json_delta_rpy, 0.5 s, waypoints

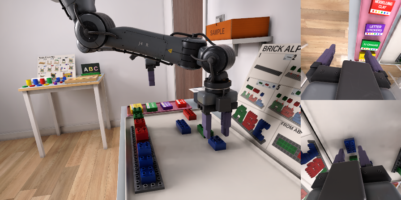R 496 -324 806, 0 0 -100, -99 -13 0, 44. L 320 140 881, 0 0 -100, 0 -100 0, 94. Base. Camera 323 -821 1062, -2 96 -28, 100 0 -7

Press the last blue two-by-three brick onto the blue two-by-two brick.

{"right": {"position": {"x": -0.2, "y": 0.6, "z": -24.0}, "rotation": {"roll": -0.3, "pitch": -0.3, "yaw": -0.4}, "grip": 0.17}, "left": {"position": {"x": 0.0, "y": 0.0, "z": 0.2}}, "base": {"forward": 0.0, "left": 0.2, "turn_left": 0.0}}
